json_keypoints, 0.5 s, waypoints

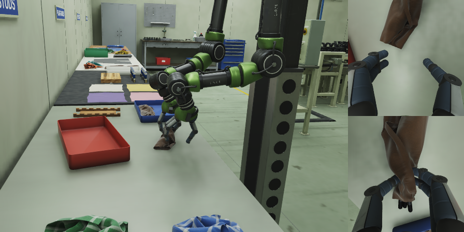R 365 -31 851, 13 3 -99, 98 -18 12, 15, tips 0 -17 146, 12 16 147, -12 16 147. L 358 137 880, 21 -21 -96, -98 0 -21, 74, tips 0 46 146, 12 -45 147, -12 -45 147. Base. Camera 637 1257 1316, -22 -93 -29, -98 21 4
{"right": {"points": [350.1, -34.6, 970.2, 348.0, -28.2, 849.1, 382.6, -34.5, 853.3], "thumb": [0.0, -17.0, 145.8], "index": [11.5, 15.5, 146.8], "middle": [-11.5, 15.5, 147.0]}, "left": {"points": [333.5, 162.0, 994.9, 311.9, 137.2, 870.2, 404.2, 136.9, 890.1], "thumb": [0.0, 46.2, 145.9], "index": [11.5, -45.2, 146.7], "middle": [-11.5, -45.4, 146.7]}, "base": [0.0, 0.0, 0.000]}

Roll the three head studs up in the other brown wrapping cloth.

{"right": {"points": [350.3, -34.6, 969.8, 323.7, -23.9, 845.7, 407.3, -38.8, 855.9], "thumb": [0.0, -41.3, 145.9], "index": [11.5, 41.3, 147.0], "middle": [-11.5, 40.8, 147.1]}, "left": {"points": [333.6, 162.1, 994.9, 311.9, 137.2, 870.2, 404.4, 136.9, 890.1], "thumb": [0.0, 46.5, 145.9], "index": [11.5, -45.6, 146.8], "middle": [-11.5, -45.8, 146.7]}, "base": [0.1, 0.0, 0.000]}
